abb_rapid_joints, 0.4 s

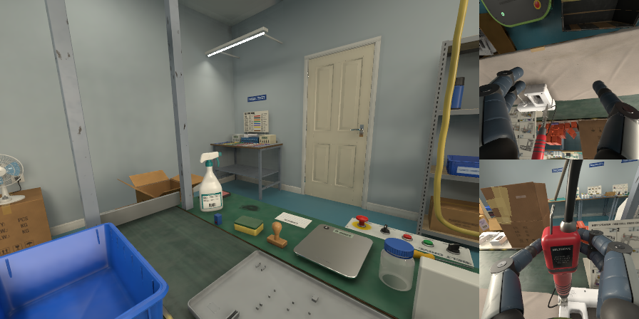R joints -50 -2 107 -11 -20 104, 526 157 1072, 99 11 -9, 11 -99 0, 46, tips 0 -29 144, 12 34 146, -12 33 146. L joints 4 -44 144 -34 -74 -103, 266 280 924, 25 -7 -97, 28 96 0, 107, tips 0 63 145, 12 -62 147, -12 -61 147. Torso joints 669. Base. Camera 1039 -882 1139, -71 -69 -18, -69 72 -3
T_ROB_R: MoveAbsJ [-50.4,-1.5,107.4,-10.9,-20.2,104.2], vmax, fine, tool0;
T_ROB_R: g_MoveTo 45.6;
T_ROB_R: Set_thumb [0.0,-29.2,144.2];
T_ROB_R: Set_index [11.5,33.8,146.4];
T_ROB_R: Set_middle [-11.5,33.1,146.5];
T_ROB_L: MoveAbsJ [4.1,-43.8,144.2,-33.7,-74.5,-103.0], vmax, fine, tool0;
T_ROB_L: g_MoveTo 106.8;
T_ROB_L: Set_thumb [0.0,62.5,145.3];
T_ROB_L: Set_index [11.5,-61.6,146.8];
T_ROB_L: Set_middle [-11.5,-61.2,146.8];
Set_torso [669.2];
Set_base [0.0,0.0,0.0];

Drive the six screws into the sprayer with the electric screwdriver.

T_ROB_R: MoveAbsJ [-50.5,-1.5,106.8,-11.0,-20.8,104.2], vmax, fine, tool0;
T_ROB_R: g_MoveTo 31.1;
T_ROB_R: Set_thumb [0.0,-3.6,135.2];
T_ROB_R: Set_index [11.5,8.1,139.4];
T_ROB_R: Set_middle [-11.5,8.3,139.4];
T_ROB_L: MoveAbsJ [4.4,-43.7,144.3,-33.5,-74.5,-103.4], vmax, fine, tool0;
T_ROB_L: g_MoveTo 106.9;
T_ROB_L: Set_thumb [0.0,63.1,145.2];
T_ROB_L: Set_index [11.5,-61.5,146.4];
T_ROB_L: Set_middle [-11.5,-61.5,146.6];
Set_base [0.1,0.0,0.0];
